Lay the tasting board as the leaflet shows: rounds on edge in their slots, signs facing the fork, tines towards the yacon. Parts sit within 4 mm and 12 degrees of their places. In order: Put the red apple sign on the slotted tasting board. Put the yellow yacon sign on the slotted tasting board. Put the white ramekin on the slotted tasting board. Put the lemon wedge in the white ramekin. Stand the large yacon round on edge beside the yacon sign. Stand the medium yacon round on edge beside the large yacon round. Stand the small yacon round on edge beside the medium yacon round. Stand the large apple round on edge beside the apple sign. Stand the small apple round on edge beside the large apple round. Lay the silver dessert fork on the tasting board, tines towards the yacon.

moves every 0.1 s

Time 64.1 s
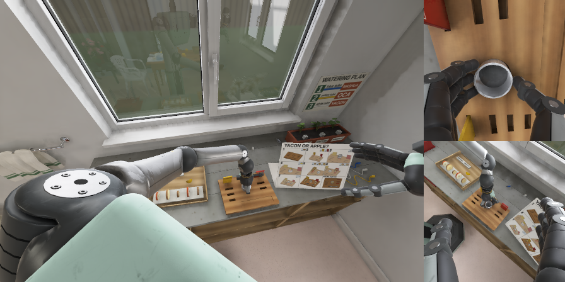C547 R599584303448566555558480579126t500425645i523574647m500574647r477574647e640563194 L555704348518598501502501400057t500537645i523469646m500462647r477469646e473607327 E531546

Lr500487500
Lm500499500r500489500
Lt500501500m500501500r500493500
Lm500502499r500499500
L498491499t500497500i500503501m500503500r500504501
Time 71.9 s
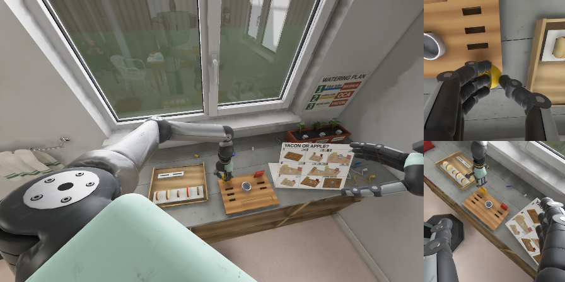C547 R599584303448566555558480579126t500425645i523574647m500574647r477574647e640563193 L520684353500600497400500504012t500516645i523487646m500486646r477487646e450585343 E531546

L532499496500536500500
L532500495500536500500
L532499495500536499500
L532499495500536499500
L532499495500536499500e541491494
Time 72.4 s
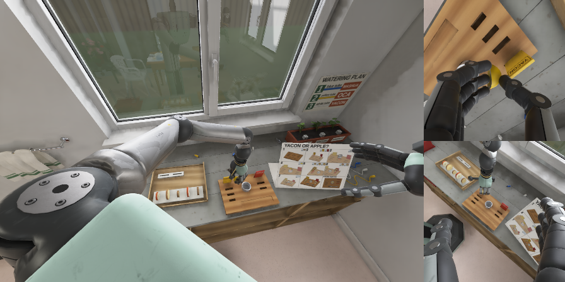C547 R599584303448566555558480579126t500425645i523574647m500574647r477574647e640563193 L539684351499600498426501567012t500516645i523487646m500486646r477487646e470583342 E531546

L531502495500536500500
L531505496500535500500
L528517496500533500500
L525527496500529499500
L514531497500518499500
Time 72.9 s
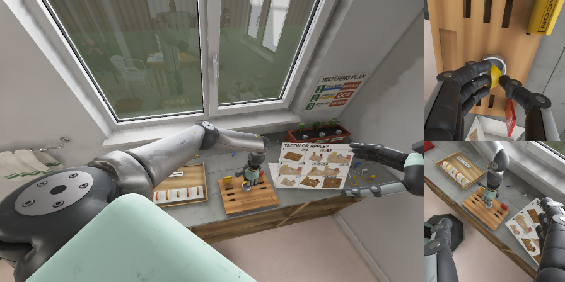C547 R599584303448566555558480579126t500425645i523574647m500574647r477574647e640563193 L554693349497600498477501597012t500516645i523487646m500486646r477487646e492583333 E531546

L504526499501507499500
L499516499
L498504499
L497499500500500500500
hold
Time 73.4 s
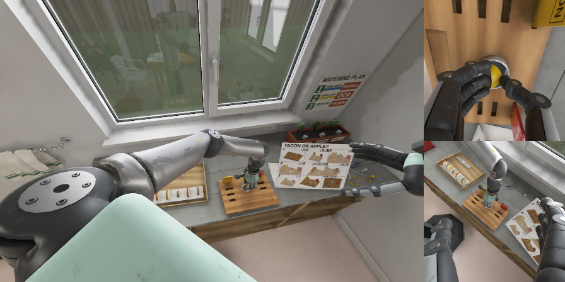C547 R599584303448566555558480579126t500425645i523574647m500574647r477574647e640563194 L555699349498600499480501598012t500516645i523487646m500486646r477487646e497587329 E531546

L499499499
hold
L498499500499500498500
L498499501497501497500
L497500501
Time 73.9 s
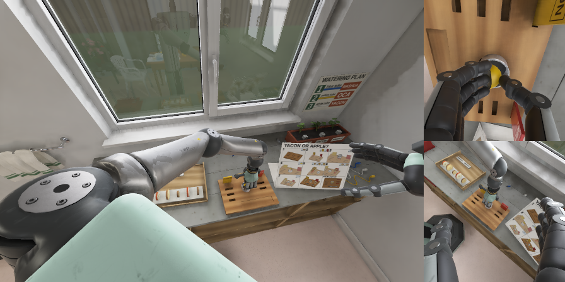C547 R599584303448566555558480579126t500425645i523574647m500574647r477574647e640563194 L555699350500600496481503598012t500516645i523487646m500486646r477487646e496587329 E531546

L498500500499500499500
L499501499
L499501499
L498502499
hold
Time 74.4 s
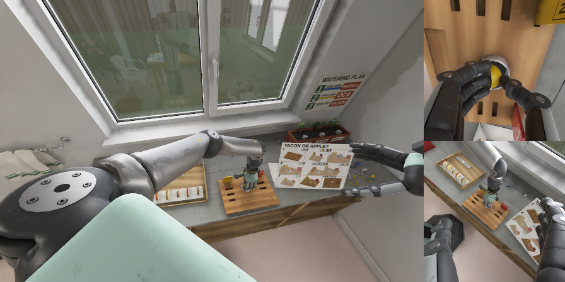C547 R599584303448566555558480579126t500425645i523574647m500574647r477574647e640563194 L555700350500600496481504598012t500516645i523487646m500486646r477487646e496588329 E531546

L498501499
L498499499
hold
hold
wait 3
Lt500498500m500501500
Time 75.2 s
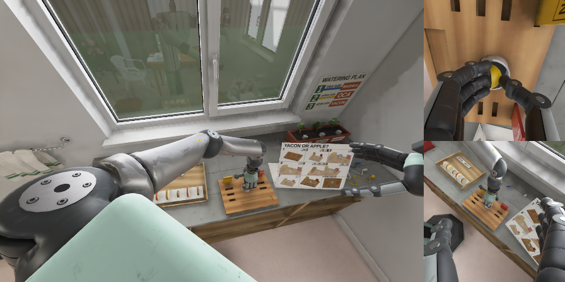C547 R599584303448566555558480579126t500425645i523574647m500574647r477574647e640563194 L555700349500600496481504598012t500516645i523487646m500486646r477487646e496588329 E531546

Lt500501500m500501500
Li500499500m500499500r500499500
hold
Lt500501500i500498500m500498500r500498500
Lt500502500i500498500m500498500r500497500
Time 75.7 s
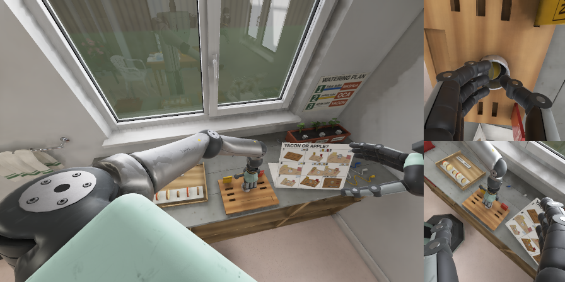C547 R599584303448566555558480579126t500425645i523574647m500574647r477574647e640563194 L555700349500600496481504598014t500517645i523486646m500485647r477486646e496588329 E531546

Li500498500r500497500
Lt500502500i500498500
Lt500502500
Lt500502500
L497492500t500502500
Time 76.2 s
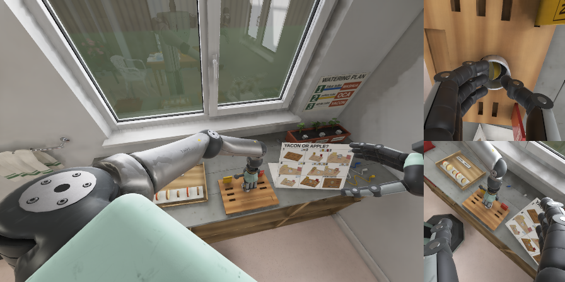C547 R599584303448566555558480579126t500425645i523574647m500574647r477574647e640563194 L555700349500600496481504598017t500518645i523484646m500483647r477484646e496588329 E531546

L495481499t500502500
L494471499t500501500
L493467499i500499500
L493467498
L494472498r500499501
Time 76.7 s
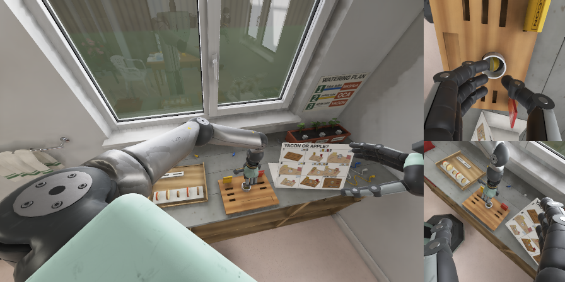C547 R599584303448566555558480579126t500425645i523574647m500574647r477574647e640563193 L553686349501600496481504598019t500520645i523483646m500483647r477484646e487580337 E531546

L496481499
L498492500
Lm500499500
hold
L498499499
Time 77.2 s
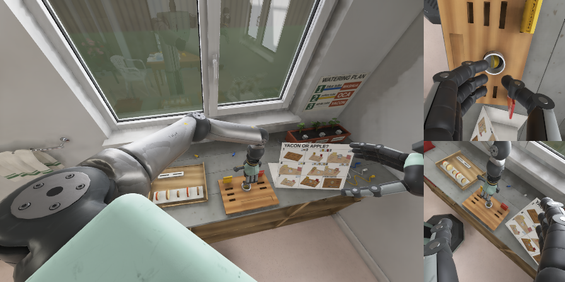C547 R599584303448566555558480579126t500425645i523574647m500574647r477574647e640563193 L552681349500600496481504598019t500520645i523483646m500482647r477482647e486577338 E531546

Lt500502501i500495502m500497501r500496501
Lt500516505i500479505m500484504r500479505
Lt500536505i500449502m500464504r500445500
Lt500546501i500429487m500453500r500434491
Lt500542496m500458496r500439479
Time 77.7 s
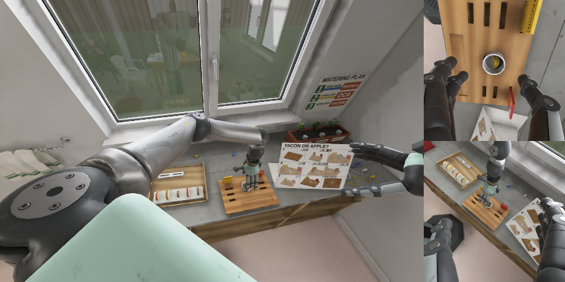C547 R599584303448566555558480579126t500425645i523574647m500574647r477574647e640563193 L552681349500600496481504598092t500554650i523425647m500444651r477426647e486577338 E531546

Lt500527495i500468485r500469485
Lt500517495i500487491r500485490
Li500488491r500490492
Lt500505498
L492500498500495501500t500498499m500503499
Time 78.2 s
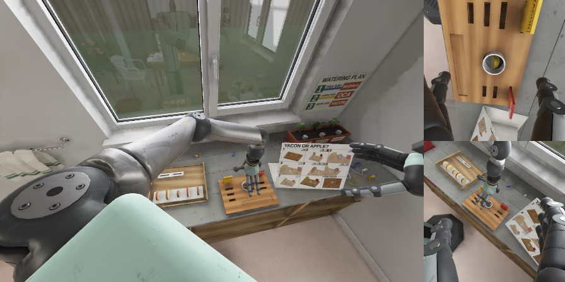C547 R599584303448566555558480579126t500425645i523574647m500574647r477574647e640563193 L552681349500600496480504598126t500575645i523398630m500426647r477399630e486577338 E531546

L479500497499485503500t500493500m500507500
L467501496498476505500t500490500m500510500
L459501496498470507500t500489500m500510500
L455501495497467508500t500491500m500510500e476498508
L455501494495467507500t500492500m500511500e475490510
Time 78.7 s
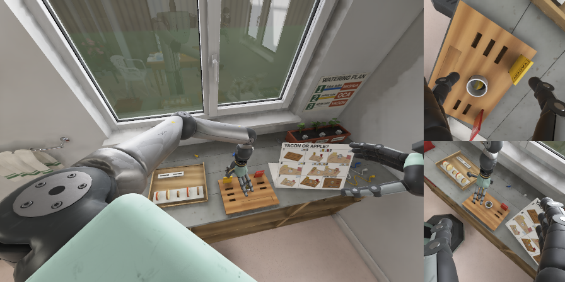C547 R599584303448566555558480579126t500425645i523574647m500574647r477574647e640563193 L532682347492599490434503575103t500561645i523397629m500441647r477398629e474579342 E531546

L455501495494466506500t500494500m500511500e472490510
L455502495493466506500t500494500m500511500e469490508
L454502495493466505500t500494499m500511499e463494506
L455501494492467504500t500493499m500509499e456500502
L453501494491467502500t500492499m500504500
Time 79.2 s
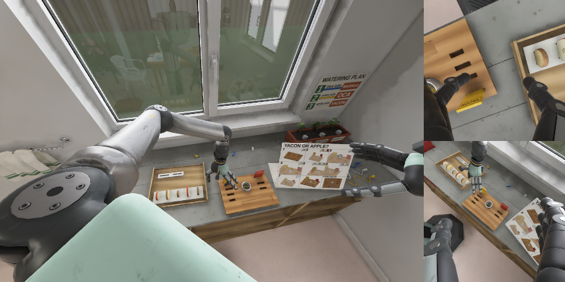C547 R599584303448566555558480579126t500425645i523574647m500574647r477574647e640563193 L508683344496596472402502520078t500553645i523397629m500457646r477398629e452575346 E531546

L453502495492467501500t500492500m500503501
L453502495492466501500m500501500
L455501494491467500500t500501500i500502501m500507499r500502502
L454501494492467498500t500502500i500501500m500501500r500499500
L454502495492467497500t500499500
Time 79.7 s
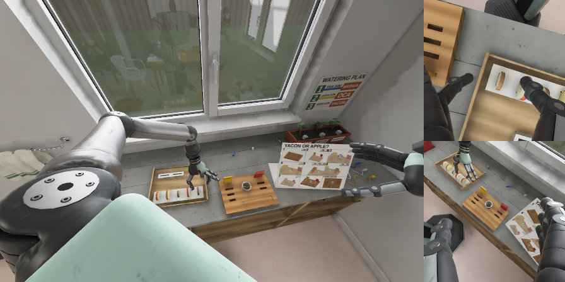C547 R600584303448566555558480579126t500425645i523574647m500574647r477574647e640563193 L484685341519590462410501457071t500549645i523401633m500460646r477397629e420577338 E531546

L453502494492466496500t500495500i500497497
L454502493493467495500
L454502493494467494500t500498500i500496496m500503500r500500499
L455501493495467493500t500498500i500498499m500505500r500502502
L455501493496467493500t500498500i500496496m500499500r500499499
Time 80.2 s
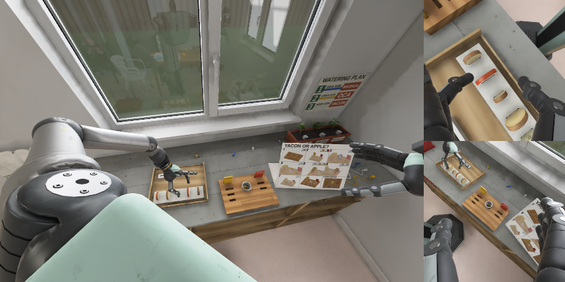C547 R600584303448566555558480579126t500425645i523574647m500574647r477574647e641563194 L460686338550582473453499412065t500545645i523401633m500462647r477401632e391570320 E531546

L455502492497466493500i500496496r500496496
L456502492498466492500r500497497
L456502492499466491500r500497497
L463506493500472492500r500496496
L474515495500481495500r500496496
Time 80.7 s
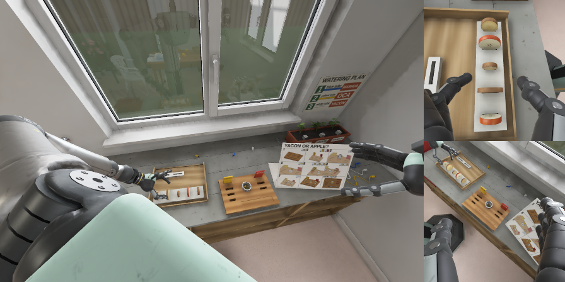C547 R600584303448566555558480579126t500425645i523574647m500574647r477574647e641563194 L438689335567574505509498400067t500543645i523398629m500459647r477400632e380559309 E531546

L488516497500490497500
L497508498
hold
hold
hold
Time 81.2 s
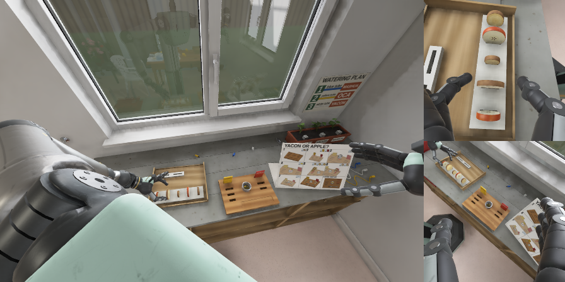C547 R600584303448566555558480579126t500425645i523574647m500574647r477574647e641563194 L436692335568573508514498401067t500543645i523398629m500459647r477400632e381563309 E531546

hold
L499516501501500500500
L499531503502500500500
L499532501
L499524500501500501500
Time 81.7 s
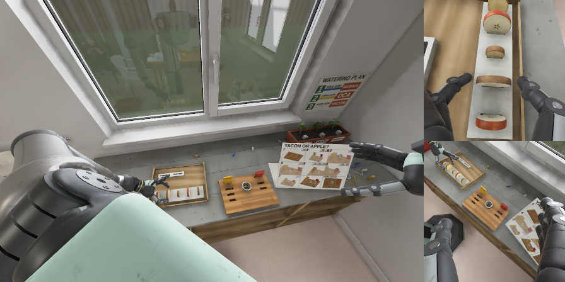C547 R600584303448566555558480579126t500425645i523574647m500574647r477574647e641563194 L436704335568572509514500401067t500543645i523398629m500459647r477400632e384573310 E531546

L499514499
hold
hold
Lt500499500m500502500r500497497
Lt500495500m500505500
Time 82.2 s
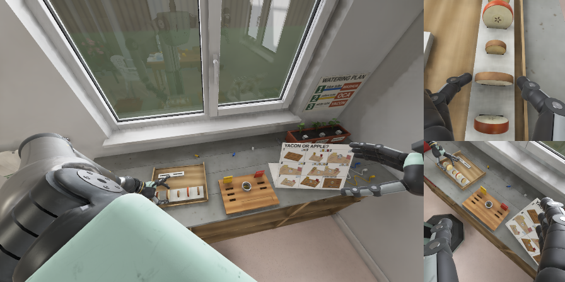C547 R600584303448566555558480579126t500425645i523574647m500574647r477574647e641563194 L435706336568573510514500401067t500543645i523398629m500459647r477400632e385576311 E531546

Lt500492500m500509500
Lt500489500m500511500r500497497
Lt500499500m500502500
Lt500496499i500503503m500506499r500499499
Li500505504m500507498r500501501
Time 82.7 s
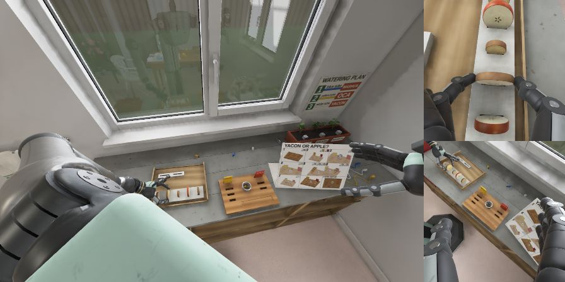C547 R600584303448566555558480579126t500425645i523574647m500574647r477574647e641563194 L435706336568573510514500401054t500537645i523399630m500466647r477402633e385576311 E531546

Lt500495499i500506505m500508498r500503502
Li500506505m500507499r500503502
Li500506505
Li500507505r500505504
L500497499t500495499r500506504
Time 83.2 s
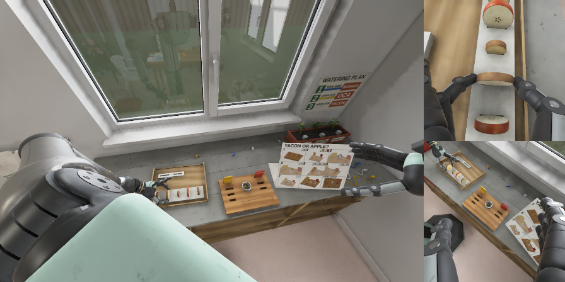C547 R600584303448566555558480579126t500425645i523574647m500574647r477574647e641563194 L435706336568573510514500401051t500537645i523408638m500468646r477406637e385576311 E531546

L501485499
L503471500500498500500i500504502m500506499r500501500
L509466502500492500500t500495500i500504502r500501501
L516467504500486500500r500503501
L520476505500482499500
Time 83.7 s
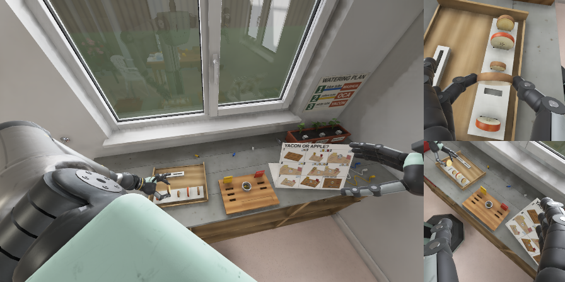C547 R600584303448566555558480579126t500425645i523574647m500574647r477574647e641563194 L440691338565573520529500404050t500535645i523413640m500468646r477412640e381564309 E531546

L522486506500481499500m500507499r500501501
L522493506500482500500r500500501
L521496507500482500500
L521497506500481500500r500499499
L522497506501481500500m500506499r500497498
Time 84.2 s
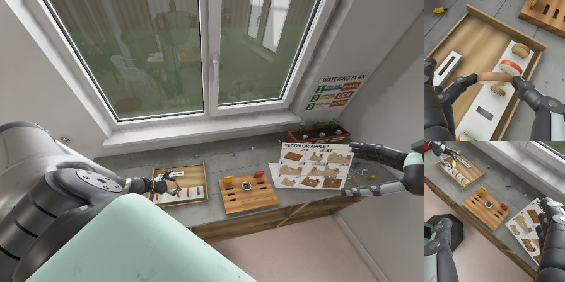C547 R600584303448566555558480579126t500425645i523574647m500574647r477574647e641563194 L452688342554573541561499421048t500535645i523414640m500469646r477412641e381564309 E531546

L521498506501481500500
L521498506500481500500r500500499
L522498506500481500500t500495499m500507499r500500499
L522498507501482500500r500501500e513522509
L521498506500482500500r500502501
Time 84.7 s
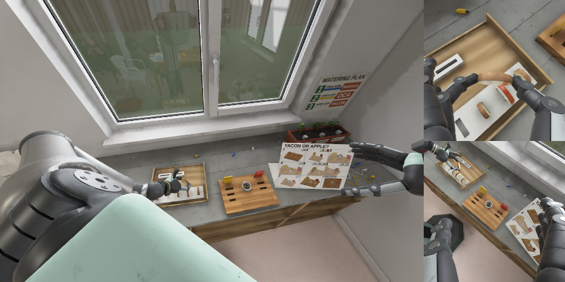C547 R600584303448566555558480579126t500425645i523574647m500574647r477574647e641563194 L462688346539573556583499444048t500534645i523414640m500469646r477411639e386574312 E531546

L521498507500481500500
L521499507501481500500
L522498507501482500500
L522498507500481500500
L521498507500481500500
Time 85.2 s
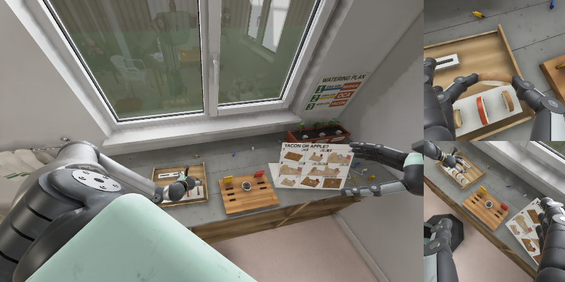C547 R600584303448566555558480579126t500425645i523574647m500574647r477574647e641563194 L474687351517573566597499477047t500534645i523414640m500469646r477413640e396589316 E531546

L522498508501482500500e526535499
L521498509501482500500e529539495
L520498507500481500500e535538497
L520498507500481500500e544533504
L517499507500484500500e545521509
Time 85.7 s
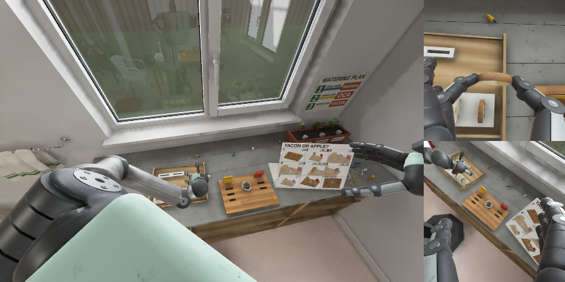C547 R600584303448566555558480579126t500425645i523574647m500574647r477574647e641563194 L486686355491573567599499515047t500534645i523414640m500470646r477413640e413608316 E531546

L514499505501488500500e539510514
L508498503501494500500
L502499501500498501500
hold
hold
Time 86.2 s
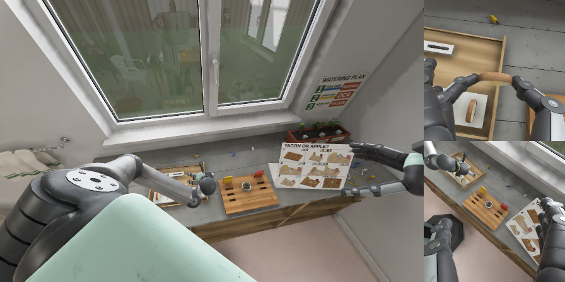C547 R600584303448566555558480579126t500425645i523574647m500574647r477574647e640563194 L488686357484573566597499524047t500534645i523414640m500470646r477413640e423610320 E531546

hold
hold
B500496499
B501486498
L500498498 B503472496
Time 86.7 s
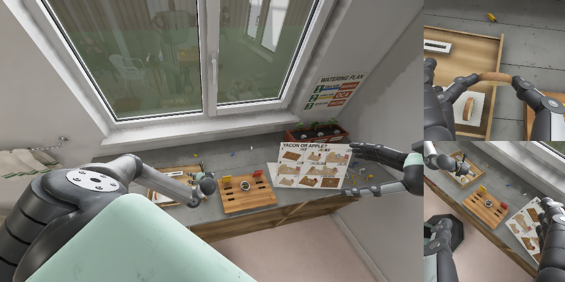C547 R600584303449566555558480579126t500425645i523574647m500574647r477574647e641563193 L490687356485573566597499523047t500534645i523414640m500470646r477413640e424610319 E531546

B504459494
B504450492
B505446491
B505447491
B504452492
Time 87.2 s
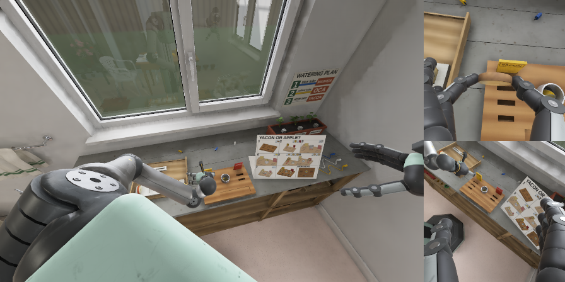C547 R599585303448565555558480579126t500425645i523574647m500574647r477574647e636563196 L488686357484573567597500523047t500534645i523414640m500470646r477413640e419610321 E531546

B503462494
B502474496
B501489498
hold
hold
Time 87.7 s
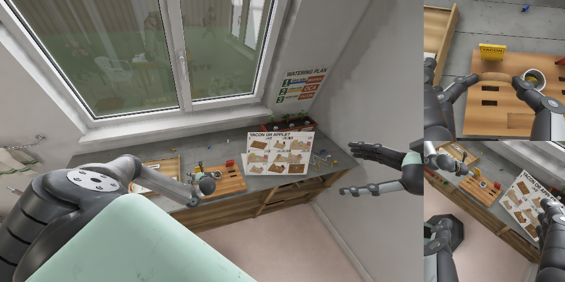C547 R599584303448566555558480579126t500425645i523574647m500574647r477574647e640564195 L488686357484573566597499524047t500534645i523414640m500470646r477413640e422610320 E531546

hold
hold
hold
hold
hold
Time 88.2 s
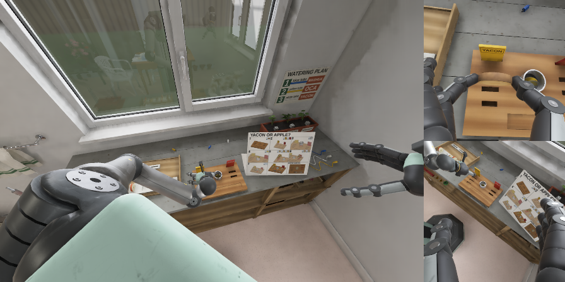C547 R600585303448565555558480579126t500425645i523574647m500574647r477574647e640563194 L488686357484573566597499523047t500534645i523414640m500470646r477413640e422610320 E531546

hold
hold
L497505506
L495512513
L493520515
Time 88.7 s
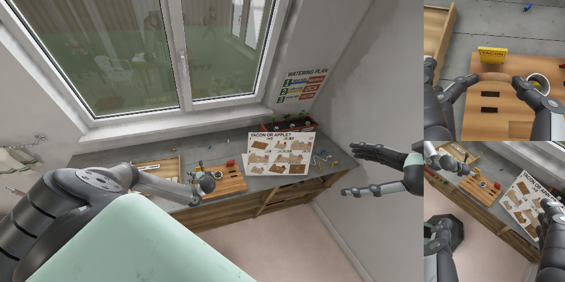C547 R600584303448566555558480579126t500425645i523574647m500574647r477574647e640563194 L487690361484573566597500524047t500534645i523414640m500470646r477413640e420615313 E531546

L493525514500500499500
L495525508e501521467
L497520503e505515478
L498511500
hold
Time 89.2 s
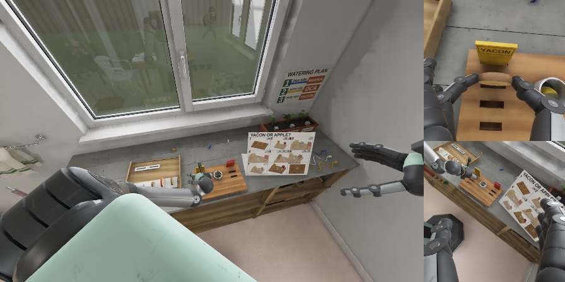C547 R600585303448566555558480579126t500425645i523574647m500574647r477574647e640563194 L485700364484574566597499524047t500534645i523414640m500470646r477413640e420624299 E531546

L500500499
hold
hold
L499499498500499500500
L500500496
L500501497
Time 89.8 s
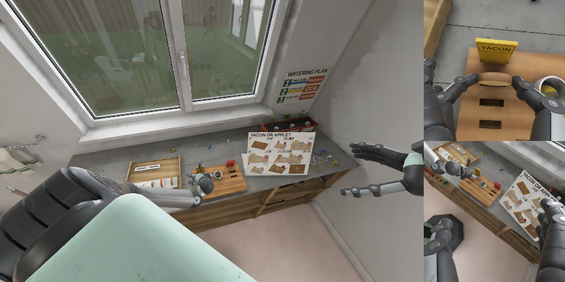C547 R600585303448566555558480579126t500425645i523574647m500574647r477574647e640563194 L486701363484574566597499525047t500534645i523414640m500470646r477413640e420624300 E531546

L499501499
L499503499
L499504499
L499504499
L499503500e504505494
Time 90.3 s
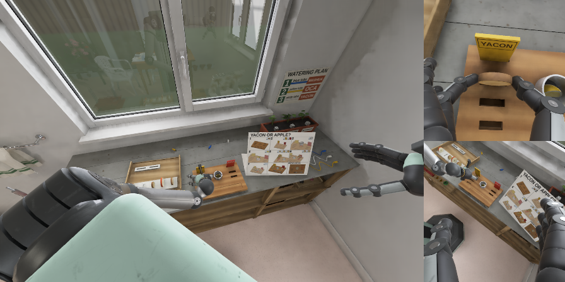C547 R600584303448566555558480579126t500425645i523574647m500574647r477574647e640563194 L486703363484574566597499525046t500534645i523414640m500470646r477413640e421625299 E531546

L500503500e504506492
L500504499e504505493
L499504499e504504495
L499503499
L499502500500500500500
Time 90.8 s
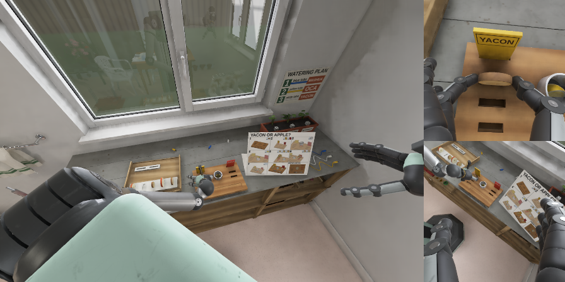C547 R600584303448566555558480579126t500425645i523574647m500574647r477574647e640563194 L486705363484574565597499525046t500534645i523414640m500470646r477413640e422627295 E531546

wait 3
Lt500498500m500503500
L499499499t500499500m500501500
Lt500501500m500499500
Lt500501500
Lt500502500m500499500
Lm500499500
Lt500506500i500499499m500495500r500499499
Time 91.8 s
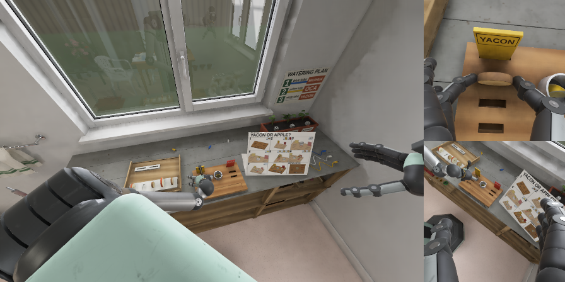C547 R600584303448566555558480579126t500425645i523574647m500574647r477574647e640563194 L486705363484574565597499525051t500536645i523414640m500467647r477413640e422627295 E531546

Lt500506500i500492495m500493500r500492495
Li500488492r500488492
Lt500502500i500488492r500488492
Li500492494r500492494
Li500495496r500495496
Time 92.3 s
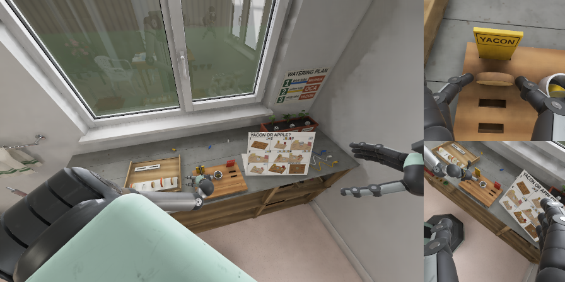C547 R600584303448566555558480579126t500425645i523574647m500574647r477574647e640563194 L486705363484574565597499525062t500541645i523401632m500461647r477400632e422627295 E531546

L499489499i500497497
L499471499
L495463499500505500500i500498499m500501500
L486468498500512500500t500496500i500501501m500506500r500501501e462479502
L480477497500517501500t500499500i500499500m500501500r500500499
